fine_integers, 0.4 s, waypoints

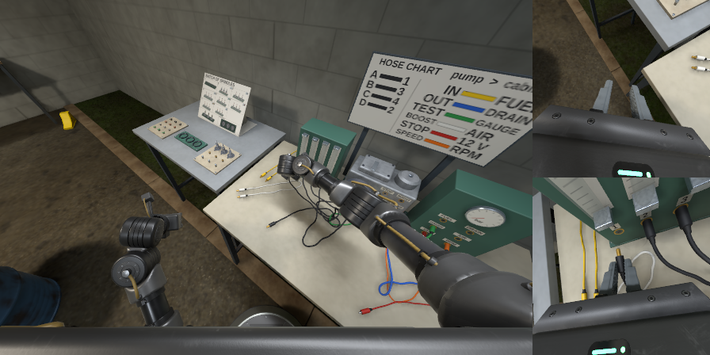R 739 -129 75, 57 -23 -79, -60 -77 -21, 13. L 451 343 139, 62 18 -77, 18 -98 -8, 31. Base. Head 0 48. Camera 129 0 718, 67 0 -74, 0 -100 0
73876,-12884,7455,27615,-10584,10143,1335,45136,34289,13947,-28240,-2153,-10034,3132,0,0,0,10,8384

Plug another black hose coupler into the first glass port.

74972,-14442,7317,27613,-10605,10145,41,45127,34300,13956,-28239,-2151,-10034,3132,-10,0,4,12,8381
